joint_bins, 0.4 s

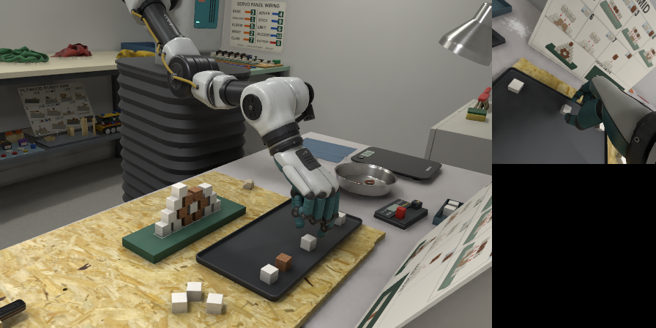R joints 53 5 49 8 -61 -8, 704 -268 60, 0 1 -100, 100 6 0, 15, tips 15 26 125, 16 68 126, 6 44 74, -10 41 66, -22 39 60. Torso joints 297. Base. Camera 1059 -803 399, -65 67 -35, 70 71 6

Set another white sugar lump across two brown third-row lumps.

129 127 120 126 135 127 40 128 128 128 128 128 128 128 128 128 128 128 128 128 128 128 128 128 128 128
